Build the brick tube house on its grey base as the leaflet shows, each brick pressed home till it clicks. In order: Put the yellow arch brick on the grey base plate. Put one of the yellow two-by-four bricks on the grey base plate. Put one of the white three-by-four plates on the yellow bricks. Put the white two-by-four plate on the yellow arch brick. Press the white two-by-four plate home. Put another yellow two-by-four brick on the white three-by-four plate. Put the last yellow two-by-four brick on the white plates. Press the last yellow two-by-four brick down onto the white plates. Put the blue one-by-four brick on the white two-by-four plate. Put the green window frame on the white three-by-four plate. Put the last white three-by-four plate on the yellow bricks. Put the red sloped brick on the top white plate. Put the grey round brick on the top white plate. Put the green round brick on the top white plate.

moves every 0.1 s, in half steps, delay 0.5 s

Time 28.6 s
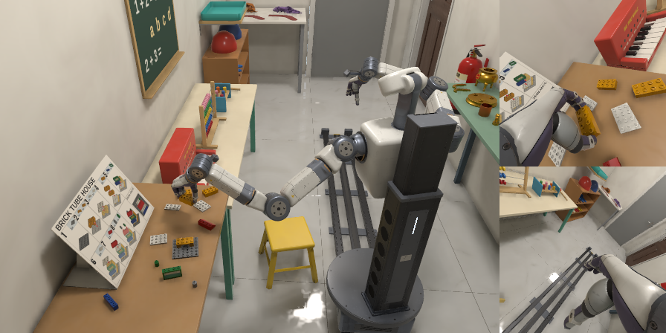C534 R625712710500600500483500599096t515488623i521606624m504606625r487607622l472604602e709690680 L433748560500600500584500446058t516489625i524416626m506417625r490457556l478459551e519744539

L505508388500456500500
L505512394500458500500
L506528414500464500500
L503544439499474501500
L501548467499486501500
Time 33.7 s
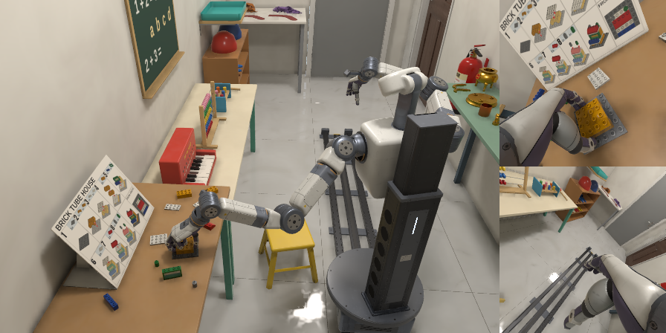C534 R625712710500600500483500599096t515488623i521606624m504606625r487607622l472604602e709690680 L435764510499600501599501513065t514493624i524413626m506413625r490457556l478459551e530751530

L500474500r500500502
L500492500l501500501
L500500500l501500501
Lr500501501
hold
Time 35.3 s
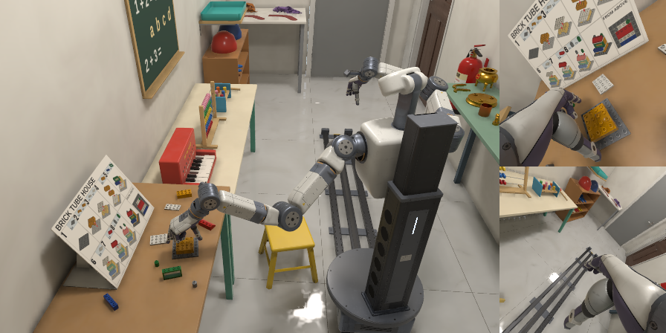C534 R625712710500600500483500599096t515488623i521606624m504606625r487607622l472604602e709690680 L435755510499600501599501513071t515511623i515396624m506456581r490460566l479460560e528747529

L505502530500492500500t500485499i500513500
L508502555500484500500t500490495i500511494
L511502575500478500500t500491490i500511488
L513502590500472500500t501490485i501512484
L514502600500470500500t501493489i501508490
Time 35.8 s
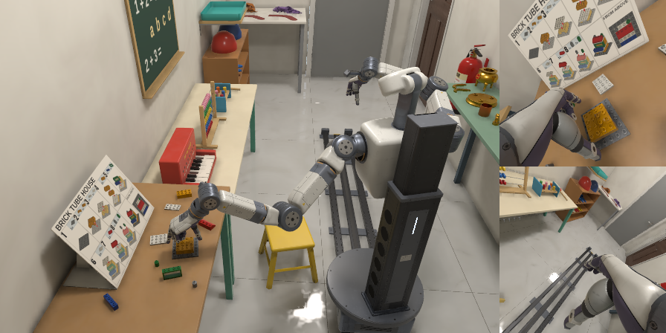C534 R625712710500600500483500599096t515488623i521606624m504606625r487607622l472604602e709690680 L435755510499600501599501514064t515507624i515400625m506456575r490460566l479460560e528747529

L514502606500470500500t499495497i500504499m500500499l500500499
L514504606500470500500t500498497i500501498m500500499l500501500e489512531
L514504606500470500500t500496499i501503498
L514504603500468500500t501490498i502509496m500500497r500500497l501500498
L514502603500468500500t500500498i500499499m500500501r500500501l501500500
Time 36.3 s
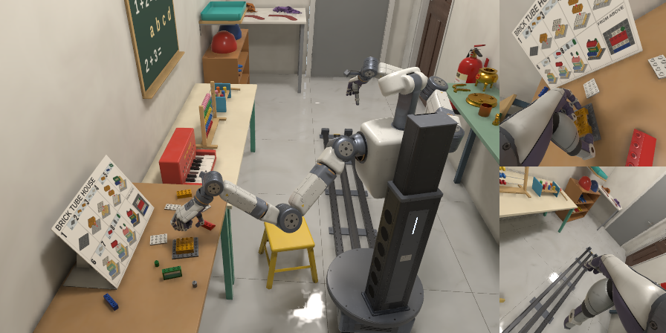C534 R625712710500600500483500599096t515488623i521606624m504606625r487607622l472604602e709690680 L437756527499600500595501532032t516486611i516422611m506456574r490460566l479460560e529753534

L514502603500470500500r500500501l500500501
L513516588501474499500t500505499m500500502e475494537
L508528569501480499500
L505536541501488499500
L502532518
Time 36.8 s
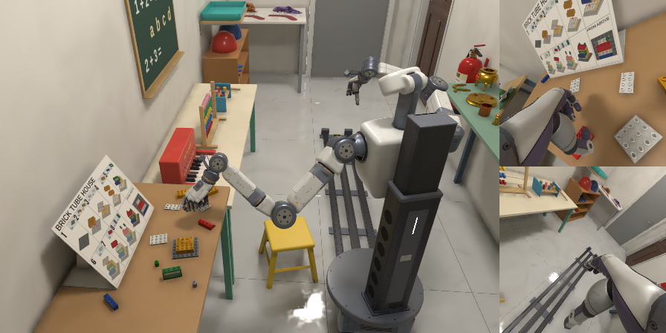C534 R625712710500600500483500599096t515488623i521606624m504606625r487607622l472604602e709690680 L441757555498600499582502557020t516478608i517429607m506456572r490460564l479461558e526758543

L500524503
L501514499
L500506500
L500502500
hold
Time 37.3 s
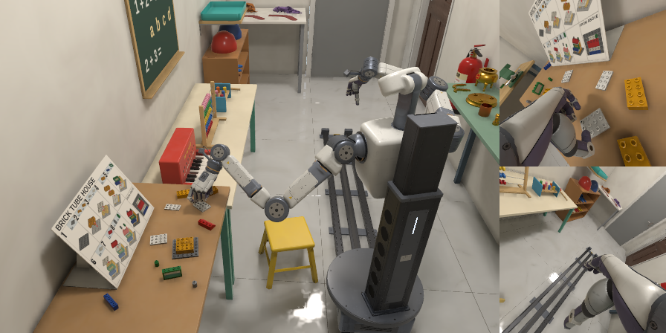C534 R625712710500600500483500599096t515488623i521606624m504606625r487607622l472604602e709690680 L444763573498600499570502571028t516483606i516424607m506456574r490460566l478461560e522758552

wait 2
L499510501
L497520503
L499524501
L499522501
L500514500
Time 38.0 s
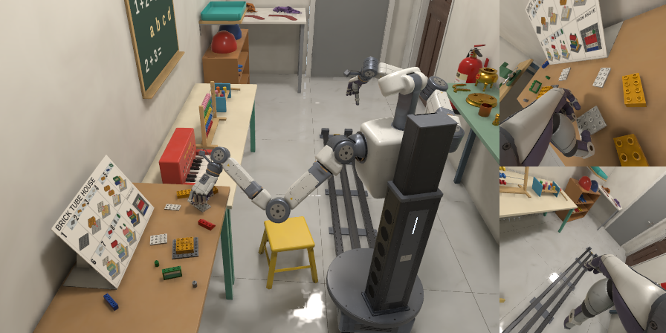C534 R625712710500600500483500599096t515488623i521606624m504606625r487607622l472604602e709690680 L444765573498600499570502571028t516483606i516424607m506456574r490460566l478461560e523759553

hold
hold
Lt501495500i501505500
hold
Li500505500
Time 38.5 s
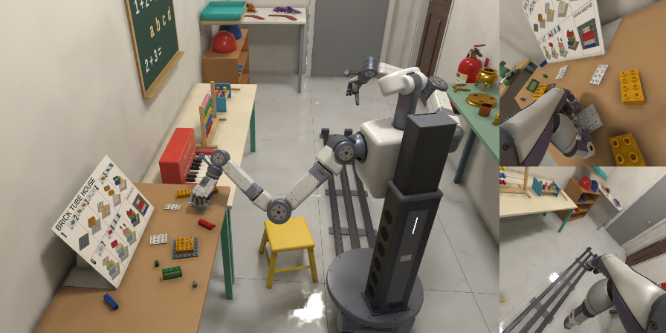C534 R625712710500600500483500599096t515488623i521606624m504606625r487607622l472604602e709690680 L444769574498600499571502571028t516483606i516424607m506456574r490460566l478461560e524761553

Lt500498500i500505501
hold
Lt499503500i500501500
Lt500500499i501502498m500500499r500500499l500500499
Lt500497499i501504498m500500497r500500497l501500497
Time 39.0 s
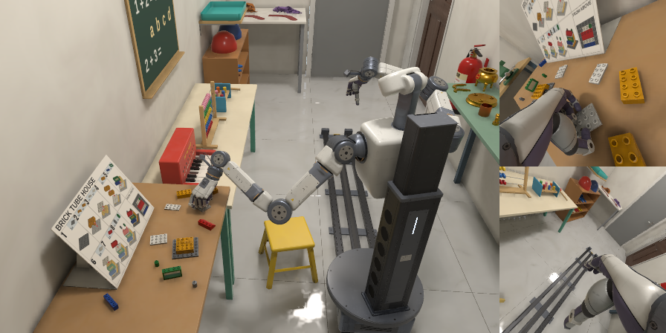C534 R625712710500600500483500599096t515488623i521606624m504606625r487607622l472604602e709690680 L444770573498600499571502571021t517479606i517428607m506456574r490460566l478461560e525761553

hold
L500492500t500498500i500503500m500500497r500500497l501499497
L500484500m500500497r500500497
L500474500t500499499i500504499m500500497r500499498l500499498
L500472500
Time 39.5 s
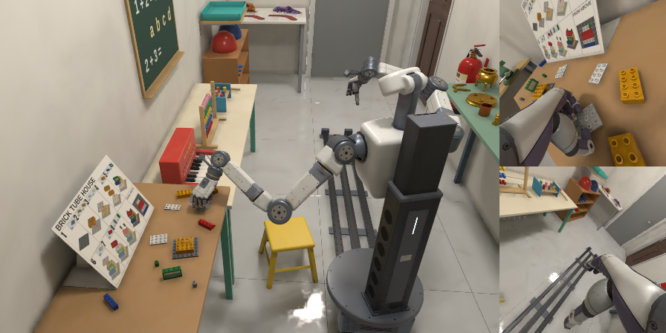C534 R625712710500600500483500599096t515488623i521606624m504606625r487607622l472604602e709690680 L444770573498600499571502571020t516479606i517431607m506456574r490460565l478461559e525761553

L499480501
hold
hold
hold
L498498484500494500500
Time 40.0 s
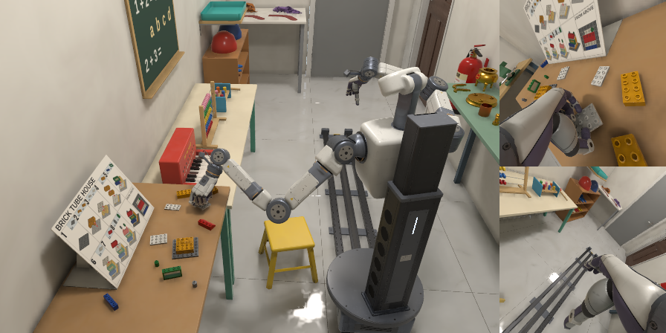C534 R625712710500600500483500599096t515488623i521606624m504606625r487607622l472604602e709690680 L444766573498600499571502571020t517478607i517431608m506456569r490460561l479460555e524760553

L495494468500486500500
L494490446500478500500e496488487
L490488432499472499500
L489484420497468500500
L487484418499466501500
L489484417499466501500
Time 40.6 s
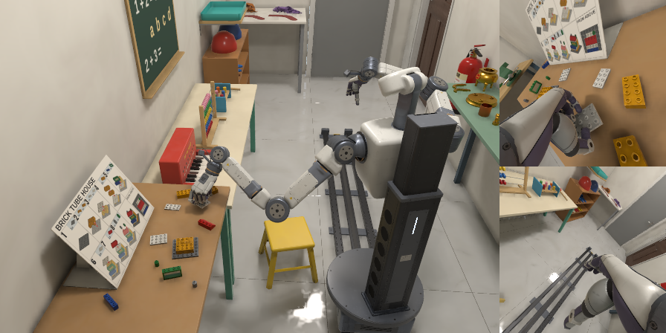C534 R625712710500600500483500599096t515488623i521606624m504606625r487607622l472604602e709690680 L443765573498600499570502572020t517478607i517431608m506456568r490459561l479460555e523759553

L489484417500466500500
L489484417499466501500e486472486
L487486415499466501500
L487484415499466501500t500498499i501505498m500500499r499499499
L489484417500466500500i501504498
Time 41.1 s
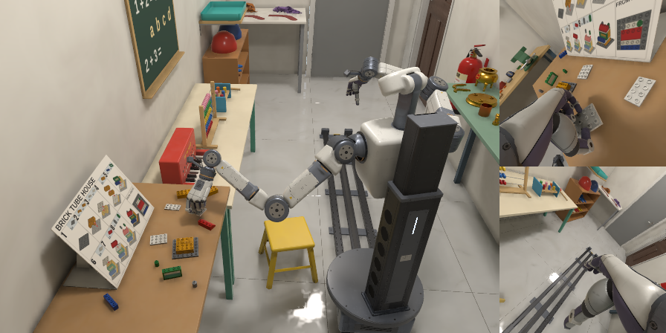C534 R625712710500600500483500599096t515488623i521606624m504606625r487607622l472604602e709690680 L441761555499600498549502587020t517478607i517431608m506456568r490459561l479460555e521755551

L487484415499466501500t499498499
L487488418499468501500i501505498l500500499
L489502428497470500500t500497499m500499498r500499498l500499498
L491516441497474500500i501506498
L495526465t500496498m500500497r500499498l500499498
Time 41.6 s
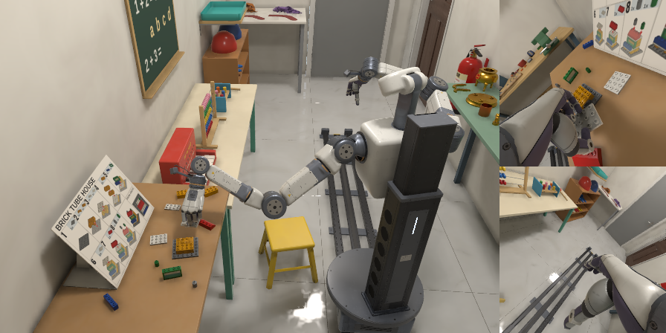C534 R625712710500600500483500599096t515488623i521606624m504606625r487607622l472604602e709690679 L438757533499600498521502598020t517478607i517431608m506456568r490459561l479460555e517748548

L498528484499494501500m500500498r500499498
L500522497m500499498r500499498
L500514500
hold
hold
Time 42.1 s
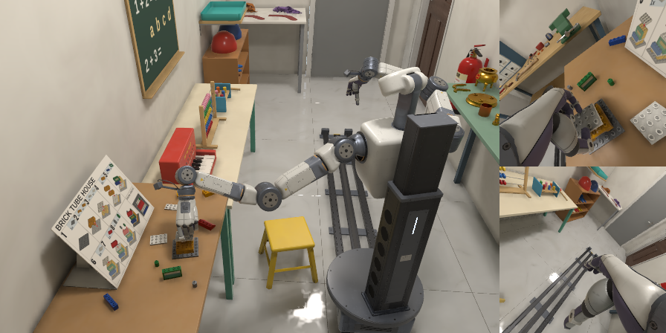C534 R625712710500600500483500599096t515488623i521606624m504606625r487607622l472604602e709690679 L435757513500600498493502600020t517478607i517431608m506456566r490458559l478459553e511738548

hold
hold
hold
L500504500501500499500
L500506500
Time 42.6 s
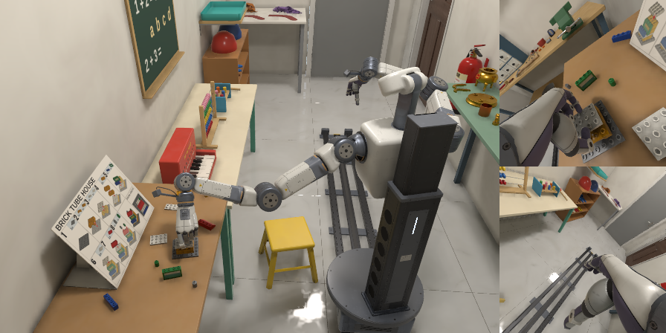C534 R625712710500600500483500599096t515488623i521606624m504606625r487607622l472604602e709690680 L435761511499600497490503599020t517478607i517431608m506455563r490457556l478458552e512739548

L500506500
L501506499
L501506499
L501504499
hold
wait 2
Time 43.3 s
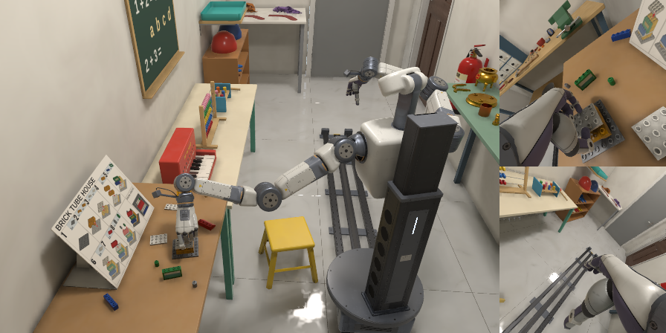C534 R625712710500600500483500599096t515488623i521606624m504606625r487607622l472604602e709690680 L435762511500600498490502599020t517478607i517431608m506455563r490457556l478458552e512739548

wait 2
L500506500
L500508500
L500512500
L500518500
L500524500e504506496
L500528500e504506493
L500532497
L500536497t499498500r500500499l500500499
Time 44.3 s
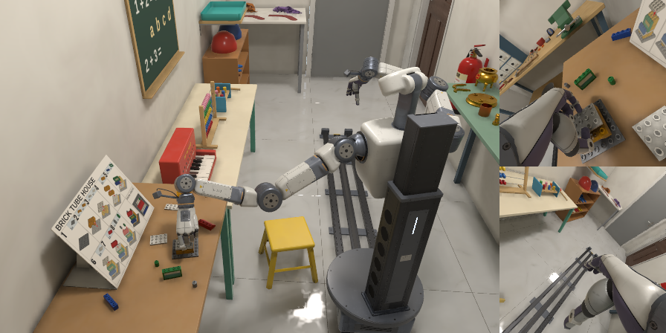C534 R625712710500600500483500599096t515488623i521606624m504606625r487607622l472604602e709690680 L435763511499600498490502599020t517478607i517430608m506455563r490457556l478458552e512740548

L500542497t500497500
L500546497
L500548497507498496500
L499548499511498497500
hold
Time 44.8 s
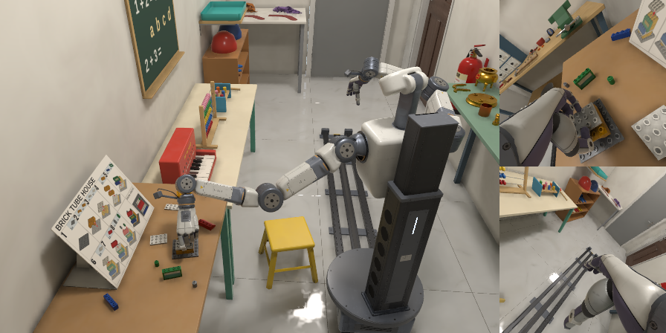C534 R626713710500600500483500599096t515488623i521606624m504606625r487607622l472604602e709690680 L435764511498600497490503599020t517477605i517429607m506455563r490457556l478458552e512740548

L500544497507500496500
hold
hold
hold
L499536499t501492499i502512499m500501501r500500501l501500501
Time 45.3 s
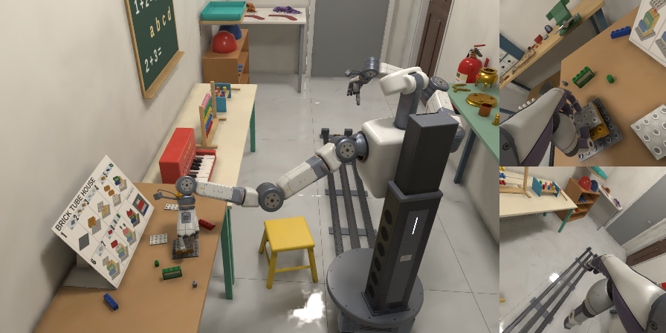C534 R626713710499600500483500599096t515488623i521606624m504606625r487607622l472604602e709690680 L435765511497600500490500599020t517477605i517429606m506455563r490457556l478458551e512740548

L499528499t501486497i502517496
L499520499t501483495i503520494
L500512500t501487497i502515496
L500506500t501495499i501505499
L500502500t500501499i500499499
L500500500
L500498500
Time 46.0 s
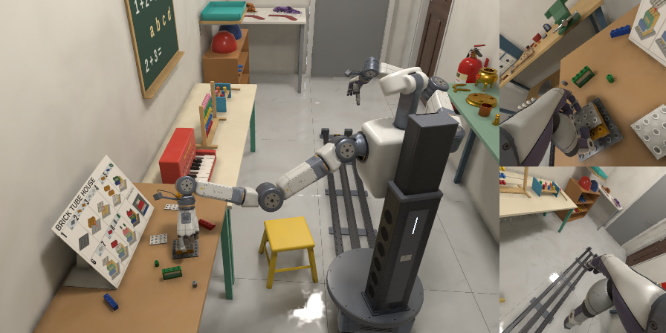C534 R626713710500600500483500599096t515488623i521606624m504606625r487607622l472604602e709690680 L435765511498600501490498599020t516477605i517429606m506455564r490457556l478458551e512740548

hold
L500494500t500499501i499499502m500501510r500503509l501503508
L499482501t500497500i500501501
L496468507t500498501i500502502
L489460531499504501500t500496500i500504500m500499501r500500501l500500501
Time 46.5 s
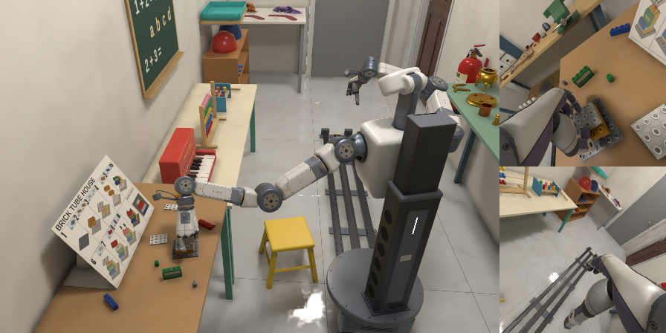C534 R625712710500600500483500599096t515488623i521606624m504606625r487607622l472604602e709690680 L435764511499600503490497599021t517478605i517429605m506456564r490457557l478458552e512739548

L481464560496508501500t500501501i500500501m500500501r500500501
L470478585496510501500t500501500
L465496600496510501500i500499500l500500501
L462504605496512504500
L463504607496512504500
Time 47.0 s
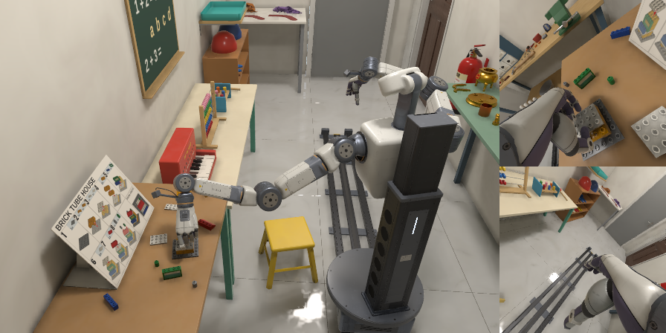C534 R625712710500600500483500599096t515488623i521606624m504606625r487607622l472604602e709690680 L435761512499600503490497599018t517476606i517429607m506457574r490460565l479461559e511737548

L462504608497514503500e482476538
L462504605497512503500e482466538
L465504597499512504500
L467504591499510504500
L471508578500510503500
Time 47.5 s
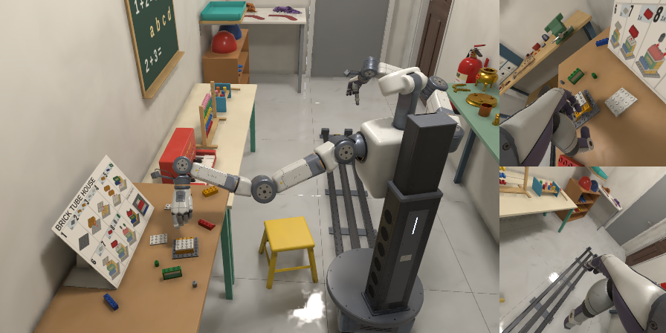C534 R625712710500600500483500599096t515488623i521606624m504606625r487607622l472604602e709690680 L427756533497600498498502600018t517476606i517430607m506457574r490460566l479461560e507735556

L476514565499508501500
L478522557499506501500
L485528541500504503500
L492532523500504503500
L496530507
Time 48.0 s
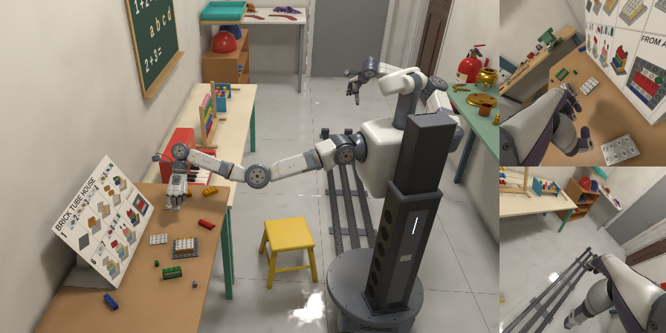C534 R625712710500600500483500599096t515488623i521606624m504606625r487607622l472604602e709690680 L418757560494600495509506599018t517476606i517430607m506457574r490460566l479461560e503727567

L499518501
L499510501
hold
hold
hold
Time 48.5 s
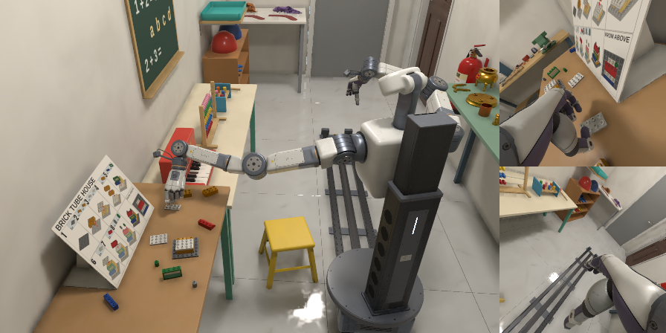C534 R625712710500600500483500599096t515488623i521606624m504606625r487607622l472604602e709690680 L414763572492600494514507599018t517476606i517430607m506457574r490460566l479461560e501723577

hold
L500510500
L500520503
L500524503
L500520500
L499512499
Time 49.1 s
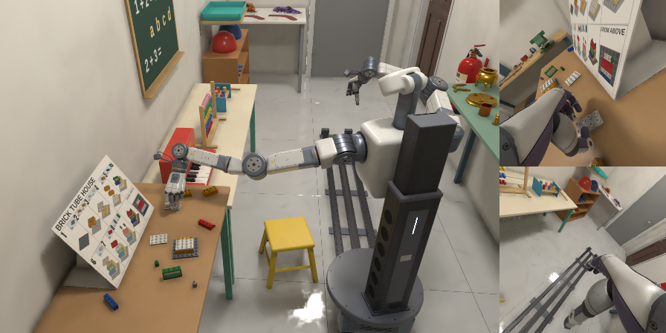C534 R625712710500600500483500599096t515488623i521606624m504606625r487607622l472604602e709690680 L413765572492599494514507599018t517476606i517430607m506457574r490460566l479461560e501724578

hold
L500500500
Lt501495500i501505500
hold
Li500505500
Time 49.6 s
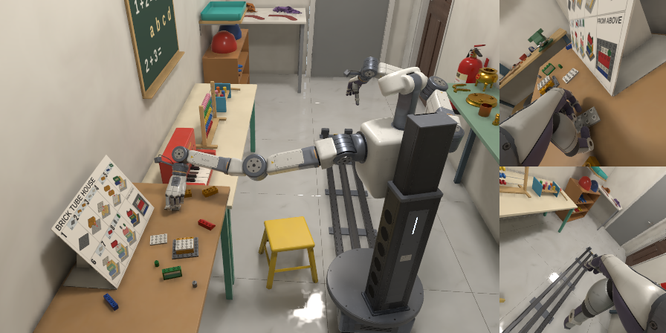C534 R625712710500600500483500599096t515488623i521606624m504606625r487607622l472604602e709690680 L413770572492599494514507599018t517476606i517430607m506457574r490460566l479461560e502726578

Li500505500
Lt500499500i500505500
Lt500498500i501505500
Lt500497500i501505500
Lt500499499i500501499m500500499r500500499l500500499
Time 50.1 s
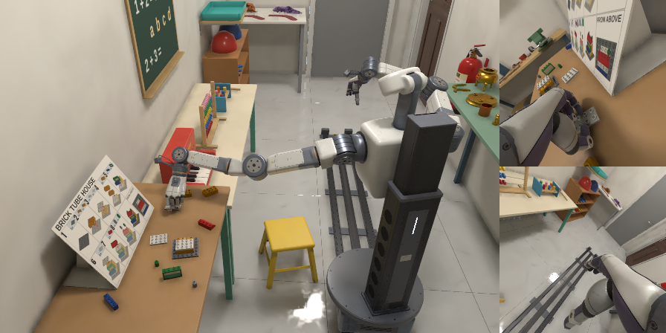C534 R625712710500600500483500599096t515488623i521606624m504606625r487607622l472604602e709690680 L413770572492599494514507599012t517472606i518434607m506457574r490460566l479461560e502726579

Lt500497498i500503498m500500497r500500497l501500498
Lt501496498i501504497l501500497
Lt500498499i500503498m500500497r500500497
L500492500t500500499i500502499m500500497r500500497l500500497
L500484500m500500497l500499498
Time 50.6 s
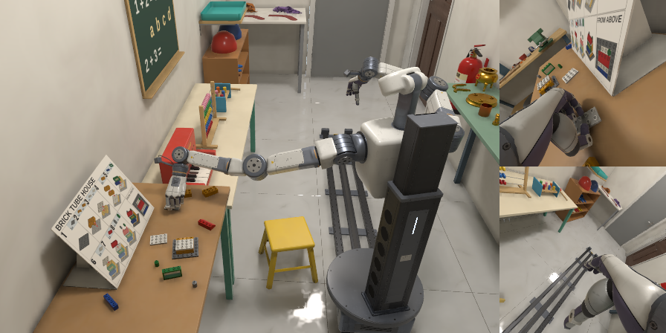C534 R625712710500600500483500599096t515488623i521606624m504606625r487607622l472604602e709690680 L413770572492599494514507599008t517471607i518439609m506457574r490460566l479461560e502726579

L500474500r500499498
L500472500l500499499
L500480500
hold
hold
